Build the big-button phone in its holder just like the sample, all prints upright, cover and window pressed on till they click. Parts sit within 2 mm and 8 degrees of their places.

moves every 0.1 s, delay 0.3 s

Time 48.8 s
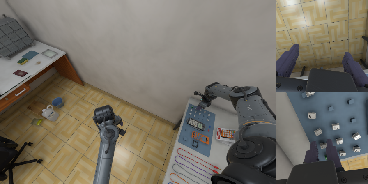C554 R635725364500600500442500419020e616603312 L467666300500600500574500567094e466639215

R500502500
hold
hold
R501500500500500500489
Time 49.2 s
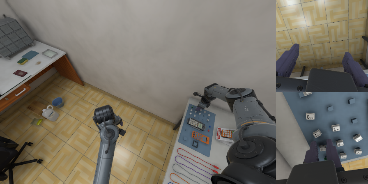C554 R635727364500600500441500419020e614606312 L467666300500600500574500567094e466639215

hold
hold
hold
hold
hold
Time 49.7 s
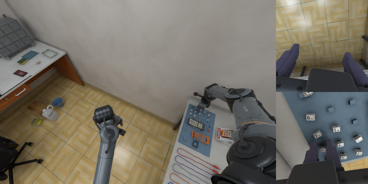C554 R635727364500600500441500419020e614606312 L467666299500600500574500567094e466639215

R500500500500500500497
R500498500500500500497
R500495500500500500497
R500493500500500500497
R499492499500500500505
R495493494501499499500
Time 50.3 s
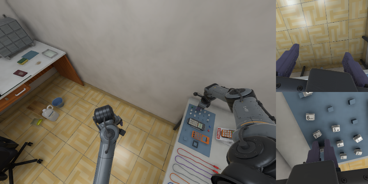C554 R635727364500600500441500419013e614605312 L467666299500600500574500567094e466639215

R490495486502497497500
R482496473502496495500
R473497462502496495500
R469498458502496495500
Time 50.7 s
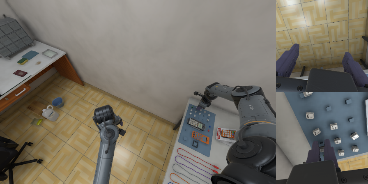C554 R634724363501600501442501419013e619600311 L467666300500600500574500567094e466639215

R469499458502495495500
R471500460502495494500
R474502463502496494500
R481504473502497496500
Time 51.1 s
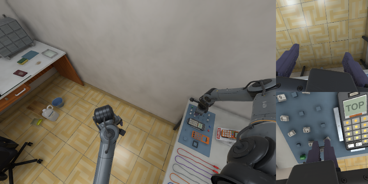C554 R624722348509599505447509415012e626587310 L467666299500600500574500567094e466639215

R489505485501497497500
R495503494500498498500
hold
hold
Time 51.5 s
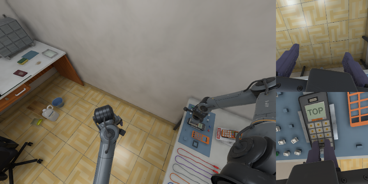C554 R613723333517598509454516413012e627586309 L467666299500600500574500567094e466639215

hold
R500503500
R501506499
R501506499
